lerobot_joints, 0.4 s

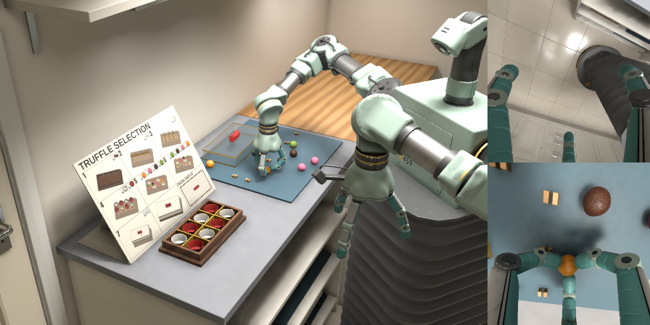R joints 53 99 -78 120 -120 77 74, 267 -513 869, 0 0 -100, -30 95 0, 21, tips 0 -19 132, 15 8 132, -16 10 132. L joints 114 43 -85 113 -111 128 -63, 409 192 1158, 0 0 -100, 0 -100 0, 142, tips 0 82 147, 71 -41 147, -71 -41 147. Torso joints 379. Base. Camera 946 860 1786, -34 -79 -50, -92 40 0
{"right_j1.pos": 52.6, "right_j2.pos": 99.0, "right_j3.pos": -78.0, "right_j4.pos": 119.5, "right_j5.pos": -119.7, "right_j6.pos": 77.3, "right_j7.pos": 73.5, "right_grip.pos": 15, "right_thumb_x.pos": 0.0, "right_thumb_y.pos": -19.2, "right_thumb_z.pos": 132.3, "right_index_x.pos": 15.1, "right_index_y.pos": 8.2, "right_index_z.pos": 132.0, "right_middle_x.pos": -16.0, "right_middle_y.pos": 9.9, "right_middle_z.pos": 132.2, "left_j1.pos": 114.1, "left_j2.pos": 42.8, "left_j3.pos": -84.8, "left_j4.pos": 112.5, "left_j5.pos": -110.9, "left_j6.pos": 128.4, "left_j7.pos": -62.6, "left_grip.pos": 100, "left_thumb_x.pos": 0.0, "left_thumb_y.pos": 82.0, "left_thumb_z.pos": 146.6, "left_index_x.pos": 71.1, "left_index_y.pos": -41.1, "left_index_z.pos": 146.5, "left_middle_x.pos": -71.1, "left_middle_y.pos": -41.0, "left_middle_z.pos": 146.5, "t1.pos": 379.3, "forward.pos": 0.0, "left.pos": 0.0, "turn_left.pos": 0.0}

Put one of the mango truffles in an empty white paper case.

{"right_j1.pos": 54.2, "right_j2.pos": 101.4, "right_j3.pos": -72.6, "right_j4.pos": 121.2, "right_j5.pos": -118.1, "right_j6.pos": 84.4, "right_j7.pos": 69.6, "right_grip.pos": 4, "right_thumb_x.pos": 0.0, "right_thumb_y.pos": -15.5, "right_thumb_z.pos": 130.3, "right_index_x.pos": 10.8, "right_index_y.pos": 6.3, "right_index_z.pos": 129.2, "right_middle_x.pos": -12.3, "right_middle_y.pos": 7.1, "right_middle_z.pos": 129.9, "left_j1.pos": 114.1, "left_j2.pos": 42.8, "left_j3.pos": -84.8, "left_j4.pos": 112.5, "left_j5.pos": -110.9, "left_j6.pos": 128.4, "left_j7.pos": -62.6, "left_grip.pos": 100, "left_thumb_x.pos": 0.0, "left_thumb_y.pos": 82.0, "left_thumb_z.pos": 146.6, "left_index_x.pos": 71.1, "left_index_y.pos": -41.1, "left_index_z.pos": 146.5, "left_middle_x.pos": -71.1, "left_middle_y.pos": -41.0, "left_middle_z.pos": 146.5, "t1.pos": 379.3, "forward.pos": 0.1, "left.pos": 0.1, "turn_left.pos": 0.0}
